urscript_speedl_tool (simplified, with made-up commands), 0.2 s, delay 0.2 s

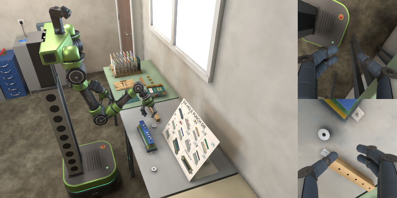R -26 1047 1291, 0 100 0, -90 0 43, 38, tips 0 -28 145, 12 27 146, -12 27 146. L -391 1138 1541, 0 100 0, 81 0 58, 38, tips 0 28 146, 12 -27 147, -12 -27 147. Base. Camera 1935, -1 57 82, 100 2 0

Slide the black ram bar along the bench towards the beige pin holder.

right: speedl(in_tool([-0.077, -0.156, -0.039, -0.09, -0.01, 0.04]), a=5)
right: rq_move(178)
right: set_thumb([0.000, 0.000, 0.000])
right: set_index([0.000, 0.000, 0.000])
right: set_middle([0.000, 0.000, 0.000])
left: speedl(in_tool([0.000, 0.000, 0.000, 0.00, 0.00, 0.00]), a=5)
left: rq_move(179)
left: set_thumb([0.000, 0.000, 0.000])
left: set_index([0.000, 0.000, 0.000])
left: set_middle([0.000, 0.000, 0.000])
set_base([0.000, 0.000, 0.00])
